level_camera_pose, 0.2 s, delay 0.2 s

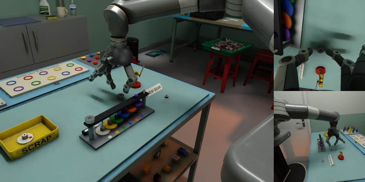R -61 414 783, 0 100 -1, -85 1 52, 40, tips 0 -33 175, 30 125 157, 0 30 178, -30 125 157. Base. Camera 493, 1 49 87, 100 -3 0
R485604446500600499415501552040t500500500i500500500m500500500r500500500 B500500500

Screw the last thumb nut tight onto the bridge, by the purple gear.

R486606450500600500407500538040i500499500m500499500
